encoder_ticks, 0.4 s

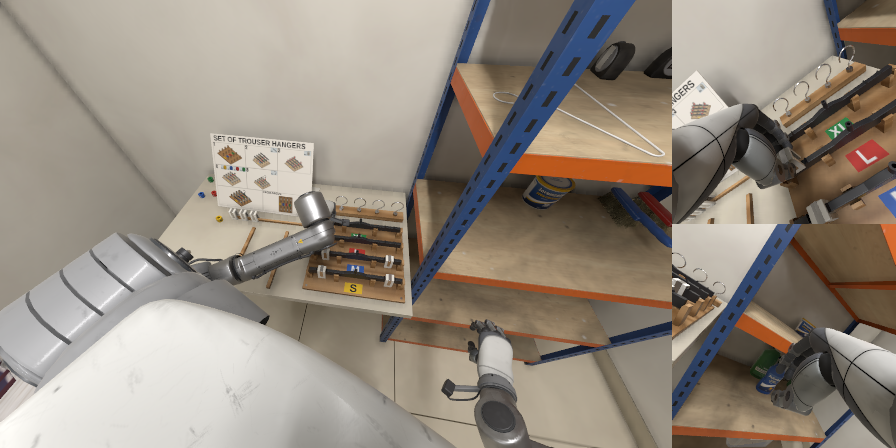R joints 42 54 -115 118 -44 -85 127, 447 -187 922, 49 5 -87, 87 7 49, 26, tips 15 30 134, 25 71 135, 6 72 136, -11 72 131. L joints 3 36 -25 123 3 -88 60, 517 333 966, 0 0 -100, -91 -41 1, 17, tips 16 -34 134, 25 -68 135, 7 -67 135, -11 -47 60. Torso joints 900. Base. Head 33 51. Camera 118 41 1593, 53 34 -78, 55 -84 0
2523,2657,737,3393,1548,1083,3488,26,15,30,134,25,71,135,6,72,136,-11,72,131,2086,2453,1764,3447,2076,1044,2730,17,16,-34,134,25,-68,135,7,-67,135,-11,-47,60,900,0,0,2048,2424,2627

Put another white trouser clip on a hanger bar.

2523,2657,737,3392,1549,1083,3489,26,15,30,134,25,71,135,6,72,136,-11,72,131,2066,2458,1756,3426,2064,1111,2734,2,14,-52,128,24,-60,132,6,-58,132,-11,-47,60,900,0,0,2048,2424,2627
